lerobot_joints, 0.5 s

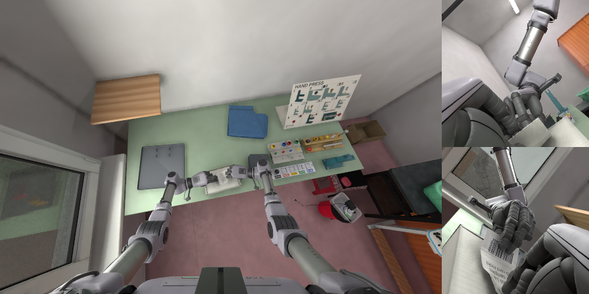R joints 10 0 56 74 -78 -111, 377 -46 73, 4 55 -84, 8 83 55, 0, tips 21 44 80, 21 50 126, 5 43 74, -11 40 66, -27 37 60. L joints 7 3 47 100 -79 -126, 351 33 91, 20 -76 -62, -16 60 -79, 0, tips 14 -41 124, 21 -54 125, 5 -54 123, -12 -42 58, -28 -39 53. Torso joints 659. Base. Head 0 69. Camera 216 0 986, 36 0 -93, 0 -100 0
{"right_j1.pos": 10.0, "right_j2.pos": -0.1, "right_j3.pos": 55.9, "right_j4.pos": 73.6, "right_j5.pos": -77.7, "right_j6.pos": -111.2, "right_grip.pos": 0, "right_thumb_x.pos": 21.2, "right_thumb_y.pos": 44.3, "right_thumb_z.pos": 80.1, "right_index_x.pos": 20.7, "right_index_y.pos": 50.3, "right_index_z.pos": 125.6, "right_middle_x.pos": 5.0, "right_middle_y.pos": 43.4, "right_middle_z.pos": 74.2, "right_ring_x.pos": -11.3, "right_ring_y.pos": 39.9, "right_ring_z.pos": 65.9, "right_little_x.pos": -27.0, "right_little_y.pos": 37.4, "right_little_z.pos": 59.7, "left_j1.pos": 7.0, "left_j2.pos": 3.3, "left_j3.pos": 47.4, "left_j4.pos": 100.3, "left_j5.pos": -79.5, "left_j6.pos": -125.9, "left_grip.pos": 0, "left_thumb_x.pos": 14.4, "left_thumb_y.pos": -41.3, "left_thumb_z.pos": 123.9, "left_index_x.pos": 21.1, "left_index_y.pos": -54.4, "left_index_z.pos": 125.0, "left_middle_x.pos": 5.0, "left_middle_y.pos": -53.5, "left_middle_z.pos": 123.4, "left_ring_x.pos": -11.6, "left_ring_y.pos": -41.7, "left_ring_z.pos": 58.2, "left_little_x.pos": -27.5, "left_little_y.pos": -39.3, "left_little_z.pos": 52.8, "t1.pos": 658.6, "forward.pos": 0.0, "left.pos": 0.0, "turn_left.pos": 0.0, "pan.pos": -0.1, "tilt.pos": 68.8}

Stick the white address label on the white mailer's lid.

{"right_j1.pos": 10.1, "right_j2.pos": -0.3, "right_j3.pos": 55.0, "right_j4.pos": 73.2, "right_j5.pos": -77.1, "right_j6.pos": -111.9, "right_grip.pos": 0, "right_thumb_x.pos": 20.9, "right_thumb_y.pos": 44.4, "right_thumb_z.pos": 80.3, "right_index_x.pos": 19.7, "right_index_y.pos": 41.6, "right_index_z.pos": 122.6, "right_middle_x.pos": 5.0, "right_middle_y.pos": 43.1, "right_middle_z.pos": 74.6, "right_ring_x.pos": -11.2, "right_ring_y.pos": 39.9, "right_ring_z.pos": 65.8, "right_little_x.pos": -27.1, "right_little_y.pos": 37.3, "right_little_z.pos": 59.7, "left_j1.pos": 6.7, "left_j2.pos": 3.3, "left_j3.pos": 48.1, "left_j4.pos": 100.2, "left_j5.pos": -79.4, "left_j6.pos": -125.5, "left_grip.pos": 0, "left_thumb_x.pos": 14.4, "left_thumb_y.pos": -40.3, "left_thumb_z.pos": 123.9, "left_index_x.pos": 21.1, "left_index_y.pos": -55.5, "left_index_z.pos": 125.0, "left_middle_x.pos": 5.0, "left_middle_y.pos": -54.6, "left_middle_z.pos": 123.5, "left_ring_x.pos": -11.5, "left_ring_y.pos": -41.7, "left_ring_z.pos": 58.1, "left_little_x.pos": -27.1, "left_little_y.pos": -38.6, "left_little_z.pos": 53.5, "t1.pos": 657.9, "forward.pos": 0.0, "left.pos": 0.1, "turn_left.pos": 0.0, "pan.pos": -0.1, "tilt.pos": 68.8}
